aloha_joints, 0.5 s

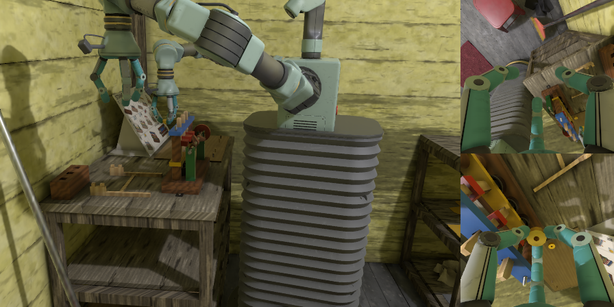R joints 107 8 -102 79 -103 102 -94, 526 8 970, 0 0 -100, 66 -75 0, 23, tips 0 -21 146, 17 10 146, -16 9 146. L joints 141 64 -120 85 -125 140 -26, 429 481 1120, 0 0 -100, 99 17 0, 60, tips 0 38 147, 33 -19 147, -32 -19 146. Torso joints 301. Base. Camera -33 1277 1253, 23 -93 -29, -97 -25 3
[2.460, 1.114, -2.089, 1.475, -2.173, 2.440, -0.451, 0.42, 0.000, 0.038, 0.147, 0.033, -0.019, 0.147, -0.032, -0.019, 0.146, 1.867, 0.144, -1.777, 1.380, -1.805, 1.778, -1.648, 0.16, 0.000, -0.021, 0.146, 0.017, 0.010, 0.146, -0.016, 0.009, 0.146, 0.301, 0.000, 0.000, 0.000]

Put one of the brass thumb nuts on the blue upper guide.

[2.460, 1.113, -2.088, 1.477, -2.173, 2.440, -0.448, 0.42, 0.000, 0.038, 0.147, 0.033, -0.020, 0.146, -0.032, -0.019, 0.146, 1.971, -0.194, -1.714, 1.117, -1.728, 1.888, -1.603, 0.06, 0.000, -0.008, 0.140, 0.003, 0.000, 0.138, -0.002, 0.000, 0.138, 0.301, 0.000, 0.000, 0.001]
